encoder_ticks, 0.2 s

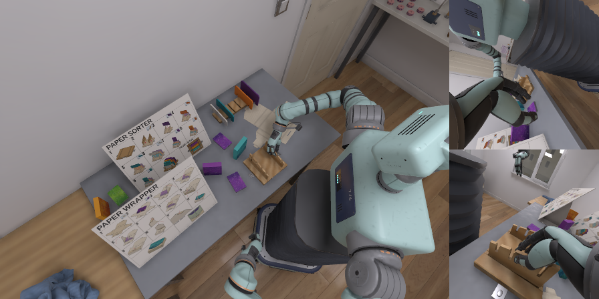R joints -15 57 -9 120 110 -68 -16, 249 -256 72, -25 31 -92, 63 77 9, 0, tips 13 32 104, 20 45 105, 3 45 105. L joints 25 69 -31 122 -90 76 66, 329 183 192, 27 -32 -91, 58 81 -11, 26, tips 13 -20 104, 20 -58 106, 6 -59 105. Torso joints 336. Base. Camera 400 288 1107, 8 -45 -89, -98 -18 1
1872,2696,1947,3409,3301,1276,1871,0,13,32,104,20,45,105,3,45,105,2338,2832,1699,3439,1019,2918,2801,26,13,-20,104,20,-58,106,6,-59,105,336,0,0,2048

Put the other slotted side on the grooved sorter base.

1875,2694,1943,3398,3315,1272,1865,0,16,53,95,18,35,101,4,35,99,2338,2832,1699,3439,1019,2918,2801,26,13,-19,104,20,-58,106,6,-59,105,336,0,0,2048
